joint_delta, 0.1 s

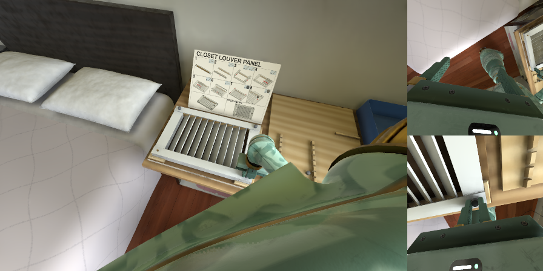R joints -21 14 2 114 51 -113 86, 231 -307 853, -1 0 -100, -71 -70 0, 16. L joints 113 -22 79 95 -62 -135 -28, 392 413 1369, 0 0 -100, 0 -100 0, 110. Torso joints 491. Base. Head -28 56. Camera 88 -33 1516, 49 -26 -83, -47 -88 0

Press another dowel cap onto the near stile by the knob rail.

R500500500500500499500484 L499500500500500500499500 B500500500
